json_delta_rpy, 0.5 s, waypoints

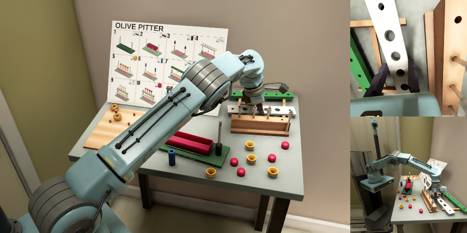R 788 48 30, 24 -25 -94, -72 -69 0, 43. Base. Camera -27 -457 736, 50 60 -62, 75 -66 -3

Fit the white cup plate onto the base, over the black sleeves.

{"arm": {"position": {"x": -39.2, "y": 6.3, "z": 134.8}, "rotation": {"roll": 0.0, "pitch": -0.1, "yaw": -2.3}, "grip": 0.52}, "base": {"forward": -0.1, "left": -0.1, "turn_left": 0.0}}
